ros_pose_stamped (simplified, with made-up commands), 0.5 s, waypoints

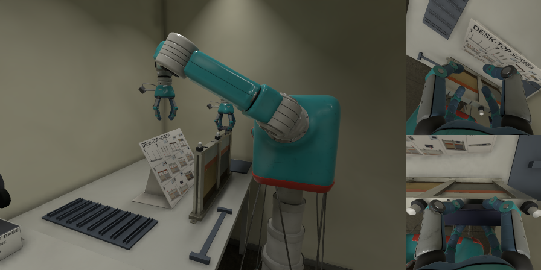R 337 -142 299, 0 1 -100, -64 -77 -1, 49, tips 0 -32 122, 31 0 122, 0 31 122, -30 0 122. L 500 152 372, -1 0 -100, 99 -11 -1, 50, tips 0 32 123, 32 0 123, 0 -32 123, -32 0 123. Base. Camera -12 900 477, 40 -89 -19, -91 -42 3
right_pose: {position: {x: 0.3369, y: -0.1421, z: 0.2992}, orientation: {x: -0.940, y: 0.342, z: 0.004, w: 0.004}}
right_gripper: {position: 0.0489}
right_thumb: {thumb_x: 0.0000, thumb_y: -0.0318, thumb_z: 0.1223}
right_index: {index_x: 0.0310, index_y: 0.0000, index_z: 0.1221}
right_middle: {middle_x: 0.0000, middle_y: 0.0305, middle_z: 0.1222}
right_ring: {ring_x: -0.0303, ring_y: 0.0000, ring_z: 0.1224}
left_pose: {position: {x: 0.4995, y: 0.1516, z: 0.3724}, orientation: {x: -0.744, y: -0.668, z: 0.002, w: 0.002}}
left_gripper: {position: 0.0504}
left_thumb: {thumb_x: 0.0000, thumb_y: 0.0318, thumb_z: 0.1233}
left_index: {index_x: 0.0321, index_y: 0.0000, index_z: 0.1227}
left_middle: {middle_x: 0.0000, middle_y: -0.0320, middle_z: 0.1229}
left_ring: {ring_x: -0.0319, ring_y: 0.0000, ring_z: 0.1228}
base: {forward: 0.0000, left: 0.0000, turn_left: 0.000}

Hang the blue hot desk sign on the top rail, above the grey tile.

right_pose: {position: {x: 0.3363, y: -0.1425, z: 0.2917}, orientation: {x: -0.940, y: 0.342, z: 0.004, w: 0.004}}
right_gripper: {position: 0.0335}
right_thumb: {thumb_x: 0.0000, thumb_y: -0.0222, thumb_z: 0.1193}
right_index: {index_x: 0.0160, index_y: 0.0010, index_z: 0.1171}
right_middle: {middle_x: 0.0030, middle_y: 0.0155, middle_z: 0.1172}
right_ring: {ring_x: -0.0172, ring_y: 0.0010, ring_z: 0.1184}
left_pose: {position: {x: 0.4991, y: 0.1516, z: 0.3726}, orientation: {x: -0.744, y: -0.668, z: 0.002, w: 0.002}}
left_gripper: {position: 0.0500}
left_thumb: {thumb_x: 0.0000, thumb_y: 0.0314, thumb_z: 0.1232}
left_index: {index_x: 0.0321, index_y: 0.0000, index_z: 0.1226}
left_middle: {middle_x: 0.0000, middle_y: -0.0321, middle_z: 0.1228}
left_ring: {ring_x: -0.0316, ring_y: 0.0000, ring_z: 0.1228}
base: {forward: 0.0001, left: 0.0000, turn_left: -0.001}
